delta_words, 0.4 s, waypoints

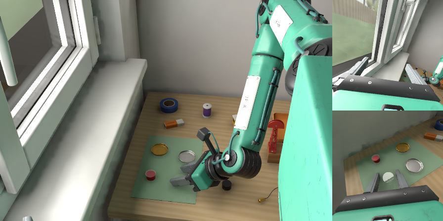R 15 782 746, -67 62 40, 52 1 85, 46. L -245 423 296, -29 7 95, 95 -6 29, 110. Camera 800, -2 60 80, 100 3 0

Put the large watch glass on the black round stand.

R right 0 tipaway 0 close 6 L right 0
